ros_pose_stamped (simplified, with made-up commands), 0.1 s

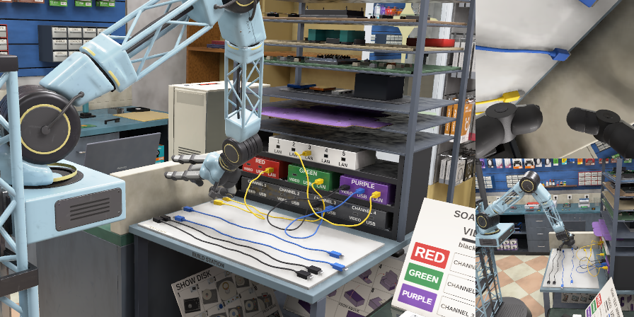R 707 225 97, 23 75 -61, -64 60 49, 22, tips 0 -24 158, 30 119 162, 0 22 160, -30 123 159. Base. Camera -443 -998 579, 71 67 -23, 69 -72 3
pose: {position: {x: 0.7066, y: 0.2248, z: 0.0968}, orientation: {x: -0.266, y: 0.858, z: 0.362, w: 0.248}}
gripper: {position: 0.0221}
thumb: {thumb_x: 0.0000, thumb_y: -0.0238, thumb_z: 0.1576}
index: {index_x: 0.0303, index_y: 0.1188, index_z: 0.1621}
middle: {middle_x: 0.0000, middle_y: 0.0216, middle_z: 0.1599}
ring: {ring_x: -0.0303, ring_y: 0.1230, ring_z: 0.1585}
base: {forward: 0.0000, left: 0.0000, turn_left: 0.000}

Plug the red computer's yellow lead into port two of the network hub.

pose: {position: {x: 0.7212, y: 0.2329, z: 0.0839}, orientation: {x: -0.333, y: 0.855, z: 0.319, w: 0.236}}
gripper: {position: 0.0224}
thumb: {thumb_x: 0.0000, thumb_y: -0.0241, thumb_z: 0.1577}
index: {index_x: 0.0303, index_y: 0.1243, index_z: 0.1566}
middle: {middle_x: 0.0000, middle_y: 0.0217, middle_z: 0.1598}
ring: {ring_x: -0.0303, ring_y: 0.1258, ring_z: 0.1559}
base: {forward: 0.0001, left: 0.0000, turn_left: 0.000}
